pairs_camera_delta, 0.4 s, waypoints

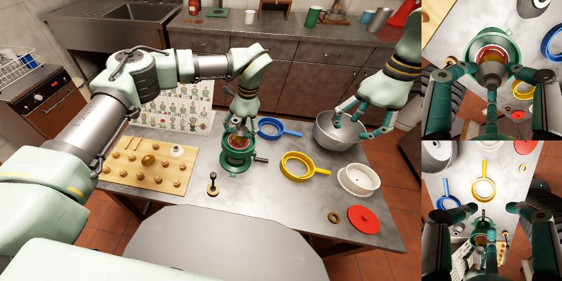R 383 -41 476, 0 64 77, -61 61 -50, 54, tips 0 -35 147, 30 17 147, -30 17 146. L 106 -40 626, 0 64 77, 38 -71 59, 53, tips 0 35 146, 30 -17 146, -30 -17 146. Base. Head 11 50. Camera 1410, 0 -64 -77

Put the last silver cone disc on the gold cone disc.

R: position x=+0 y=+0 z=+0 rotation rx=+0.0 ry=+0.1 rz=-0.1 grip=+1 thumb thumb_x=+0 thumb_y=+0 thumb_z=+0 index index_x=+0 index_y=+0 index_z=+0 middle middle_x=+0 middle_y=+0 middle_z=+0 | L: position x=+1 y=+18 z=+21 rotation rx=+0.1 ry=+0.0 rz=+0.0 grip=-15 thumb thumb_x=+0 thumb_y=-6 thumb_z=-2 index index_x=-6 index_y=+4 index_z=-2 middle middle_x=+6 middle_y=+5 middle_z=-2 | base forward=+0 left=+0 turn_left=+0.0
